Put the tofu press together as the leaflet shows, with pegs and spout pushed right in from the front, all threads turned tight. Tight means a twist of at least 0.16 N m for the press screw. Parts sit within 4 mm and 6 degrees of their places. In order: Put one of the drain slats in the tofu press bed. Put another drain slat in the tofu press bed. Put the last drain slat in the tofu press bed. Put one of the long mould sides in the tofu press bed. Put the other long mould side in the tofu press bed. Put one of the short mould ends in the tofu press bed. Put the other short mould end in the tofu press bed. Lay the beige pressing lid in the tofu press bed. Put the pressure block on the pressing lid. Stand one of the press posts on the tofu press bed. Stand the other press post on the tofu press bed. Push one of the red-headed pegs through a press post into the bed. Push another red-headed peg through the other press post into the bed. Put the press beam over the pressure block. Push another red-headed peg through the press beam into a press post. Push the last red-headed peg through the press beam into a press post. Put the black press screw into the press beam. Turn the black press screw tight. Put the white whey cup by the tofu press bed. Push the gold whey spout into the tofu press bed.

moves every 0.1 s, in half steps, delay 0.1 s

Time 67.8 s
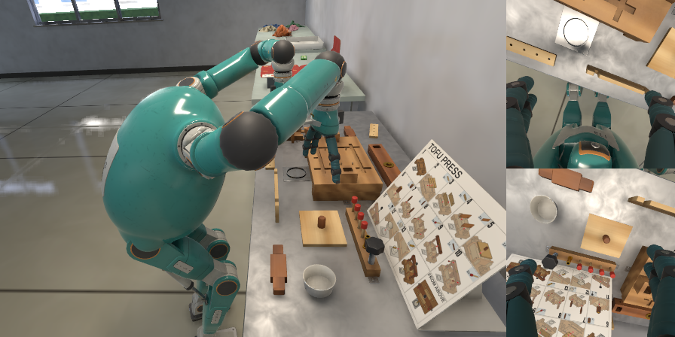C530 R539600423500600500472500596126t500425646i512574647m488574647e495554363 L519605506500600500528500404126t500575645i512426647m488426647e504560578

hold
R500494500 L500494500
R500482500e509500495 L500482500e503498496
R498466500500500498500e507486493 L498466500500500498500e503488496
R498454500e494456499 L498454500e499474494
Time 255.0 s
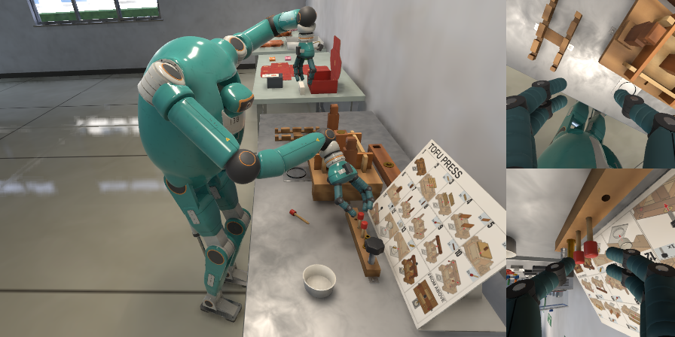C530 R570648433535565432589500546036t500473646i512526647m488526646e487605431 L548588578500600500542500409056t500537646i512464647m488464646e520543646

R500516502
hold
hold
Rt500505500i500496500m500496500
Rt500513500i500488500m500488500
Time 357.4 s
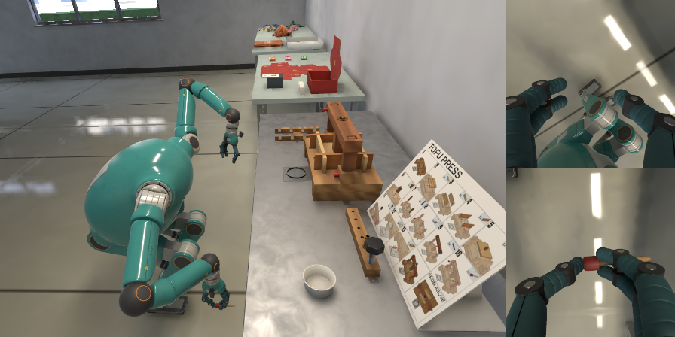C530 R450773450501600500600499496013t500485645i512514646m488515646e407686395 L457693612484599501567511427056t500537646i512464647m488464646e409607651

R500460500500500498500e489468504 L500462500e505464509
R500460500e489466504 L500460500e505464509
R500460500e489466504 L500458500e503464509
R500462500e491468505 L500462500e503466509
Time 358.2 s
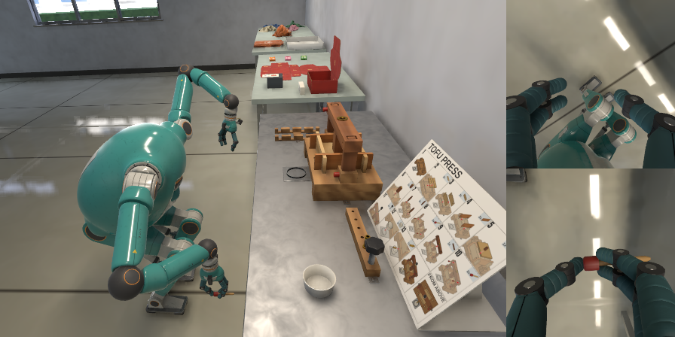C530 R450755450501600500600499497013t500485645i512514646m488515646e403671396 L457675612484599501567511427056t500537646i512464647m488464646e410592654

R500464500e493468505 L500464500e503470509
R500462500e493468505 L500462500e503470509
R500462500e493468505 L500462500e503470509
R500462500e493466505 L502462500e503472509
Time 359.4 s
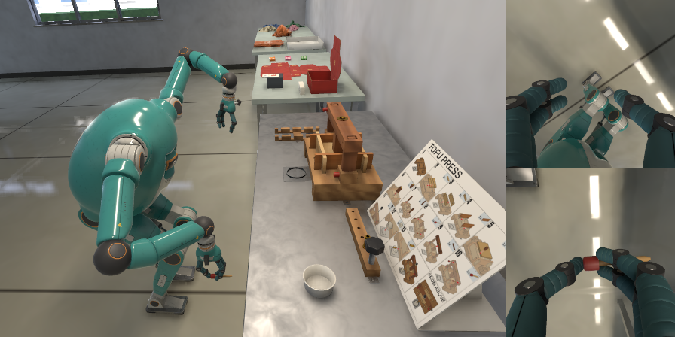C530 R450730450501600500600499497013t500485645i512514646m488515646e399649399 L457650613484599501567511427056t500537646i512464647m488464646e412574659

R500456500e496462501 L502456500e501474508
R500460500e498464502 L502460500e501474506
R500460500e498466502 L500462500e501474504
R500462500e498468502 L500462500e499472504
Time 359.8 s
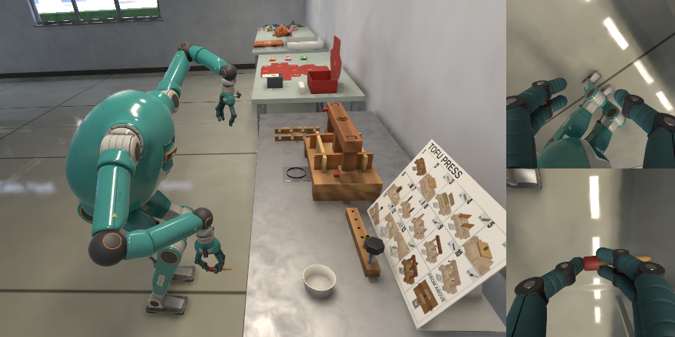C530 R450721450501600500600499497013t500485645i512514646m488515646e398641399 L458641613484599501567511426056t500537646i512464647m488464646e412568661

R500460500e498466502 L500460500e500470502
R500464500e497468504 L500464500e500466500
R502460500e497464504 L500460500e498458498
R500458498e495462503 L500458500e495450493
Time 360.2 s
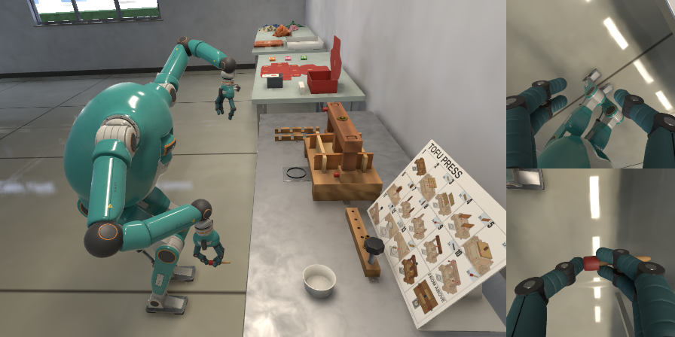C530 R450712450501600500600499497013t500485645i512514646m488515646e398634400 L458633613484599501567511426056t500537646i512464647m488464646e412560661

R500458500e496464501 L500458500e493446491
R500464500e495466503 L500462500e496446489
R500460500e495464503 L500460500e496442489
R500458500i500493497m500494498e495462503 L500458500e494436487
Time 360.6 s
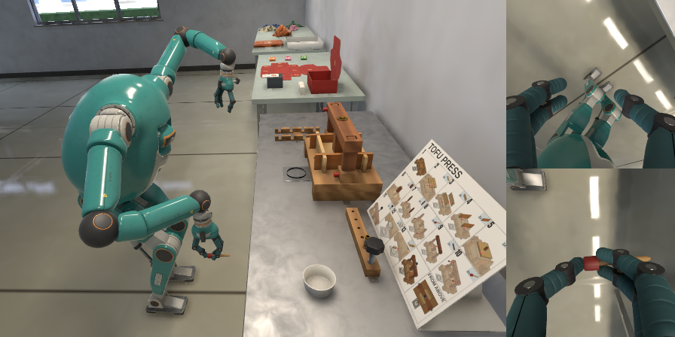C530 R450703450501600500600499497013t500485645i512514646m488515646e397626400 L458624613484599501567511426056t500537646i512464647m488464646e411548659

R500460500e495462505 L500460500e495434483
R500464500e493466507 L500464498e497434481
R498468500e492468509 L500470500e497432479
R498476500e492472509 L500476500e499440480
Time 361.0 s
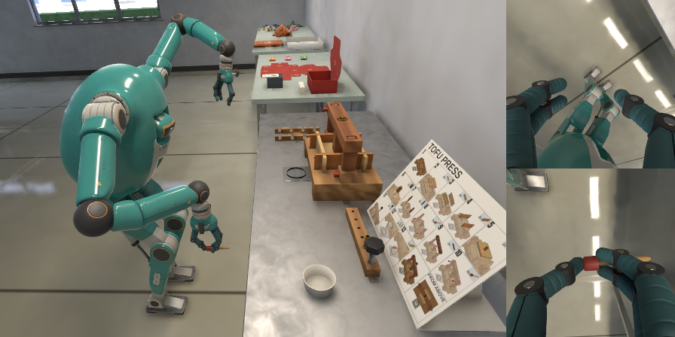C530 R450695450501600500600499497013t500485645i512514646m488515646e395618402 L458615613484599501567511427056t500537646i512464647m488464646e410533654

R498484500e493482507 L500482500e500460486
R496490499500500502500e495494505 L500490500500500502500e501478492
R498496500 L500496500e501492496
L500498500
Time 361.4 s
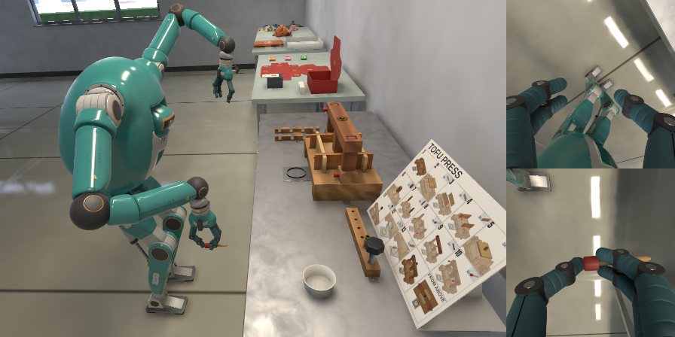C530 R449693450500600500600500497013t500485645i512514646m488515646e394616403 L458613613483599501567512427056t500537646i512464647m488464646e411527652

L500498500
hold
hold
hold
R504486501e498492502 L500486500e494488499
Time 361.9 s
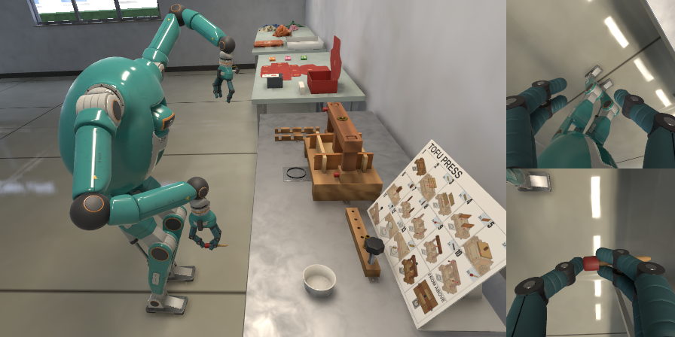C530 R449693450500600500600500497013t500485645i512514646m488515646e394616403 L458613613483599501567512427056t500537646i512464647m488464646e411527652

R508466499500500498500e493480505 L500466500500500498500e489464492
R508450499501500496500e488468508 L500450500499500496500e485440483
R504444499e486464510 L498444500e484430477
R502448498e486466512 L498446500500500498500e487430471
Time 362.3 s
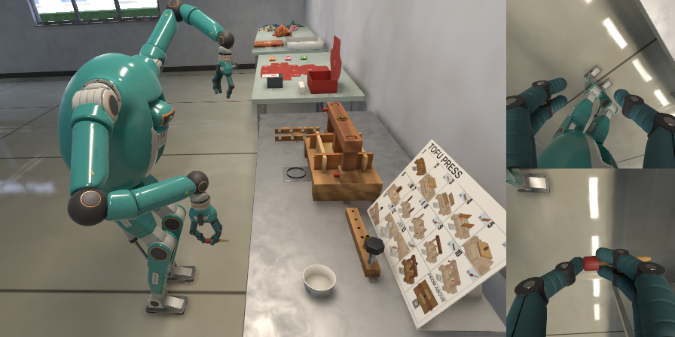C530 R451684450502600500600498497013t500485645i512514646m488515646e392610404 L458605613485599500567510427056t500537646i512464647m488464646e408516649

R498458500500500500500e485470516 L498458500e491434466
R492476501500500502500e483478519 L500476500500500502500e503440458
R488500500499500504500e485494520 L502500500499500506500e514464462
R490510500 L502510500
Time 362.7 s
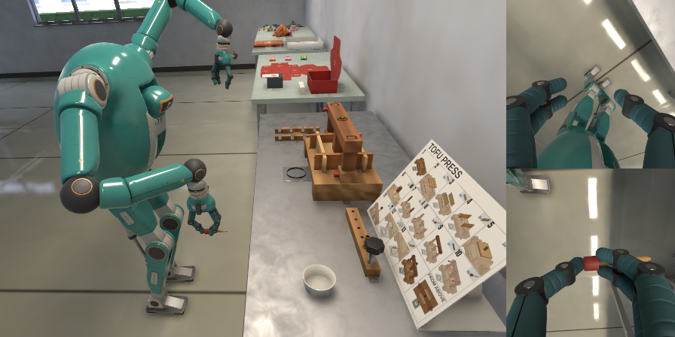C530 R451676450502600500600498497013t500485645i512514646m488515646e389605408 L457597613485599500567511427056t500537646i512464647m488464646e408504640

hold
R504494501500500500500
L500494500500500498500
hold
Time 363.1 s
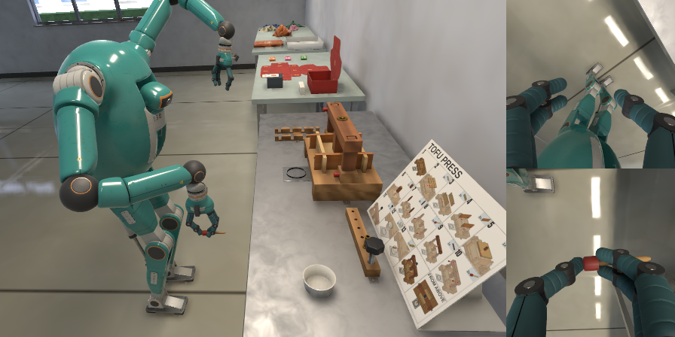C530 R449678450500600500600500497013t500485645i512514646m488515646e389606409 L458599613483599500567512427056t500537646i512464647m488464646e409504640

R501486506 L500498500
R502468514i500494498
R502448523
R501432531
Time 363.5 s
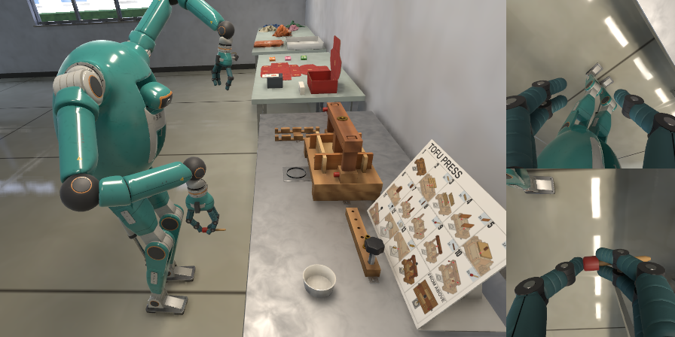C530 R449673452500600500600500497013t500485645i512514646m488515646e390604408 L458599613483599500567512427056t500537646i512464647m488464646e409504640

R500424536
R500424536
R501436531
R501454520
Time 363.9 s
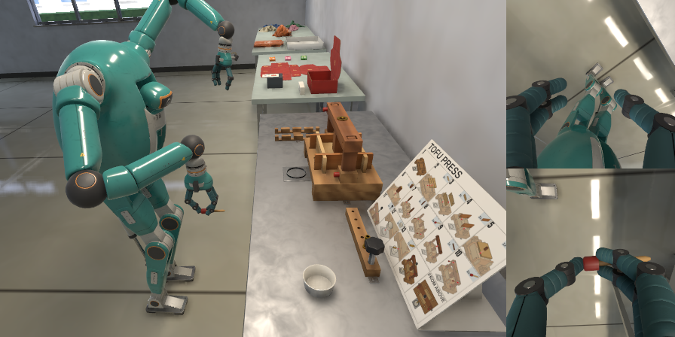C530 R450657460501600500600499497013t500485645i512514646m488515646e396602408 L458599613483599500567512427056t500537646i512464647m488464646e409504640

R500474512
R501490504
hold
hold
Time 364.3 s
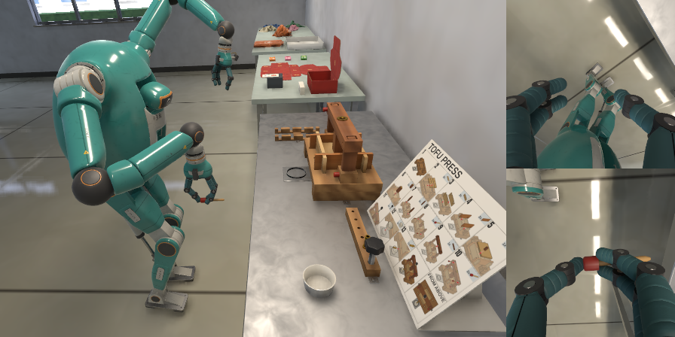C530 R450653462500600500600500496013t500485645i512514646m488515646e398601409 L458598613483599500567512427056t500537646i512464647m488464646e409504640

B502500502
B510498508
B523496519
B537494530
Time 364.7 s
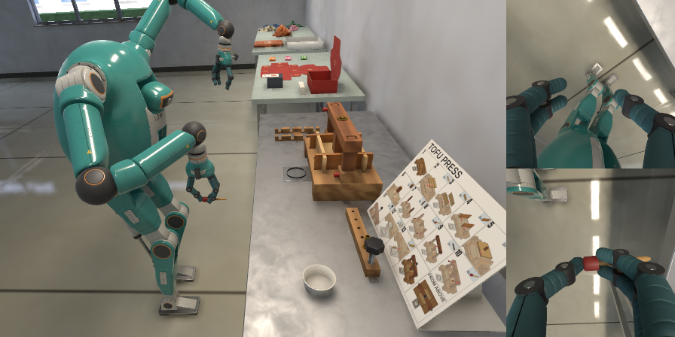C530 R455652463501600500600499499013t500485645i512514646m488515646e405601408 L459598614484599500569511428056t500537646i512464647m488464646e410504640

B548492539
B555491544
B559491547
B559491548
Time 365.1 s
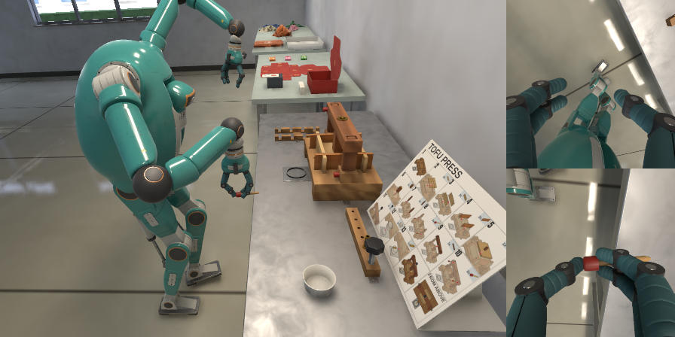C530 R488653471500600500599500512013t500485645i512514646m488515646e445601410 L472598621483599498578512438056t500537646i512464647m488464646e419504641

B556491546
B550492541
B540494533
B528496523
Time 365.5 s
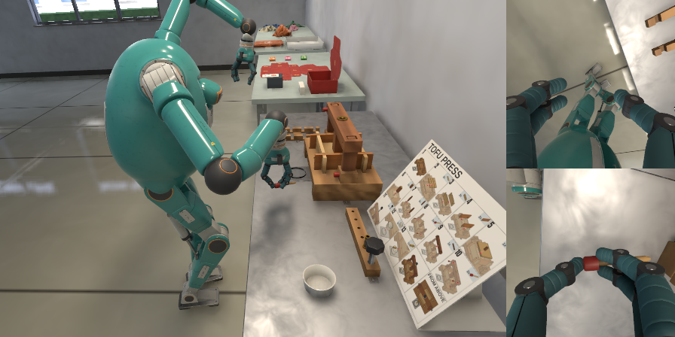C530 R518653483500600500597500525013t500485645i512514646m488515646e482601417 L483599629483599496585512448056t500537646i512464647m488464646e428504642

B515498513
hold
hold
hold
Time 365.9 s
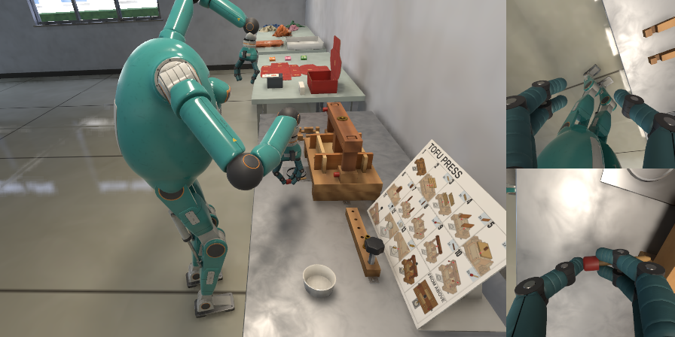C530 R522653485500600500596500527013t500485645i512514646m488515646e488601419 L484598631484599495586512450056t500537646i512464647m488464646e429504643

hold
hold
hold
hold
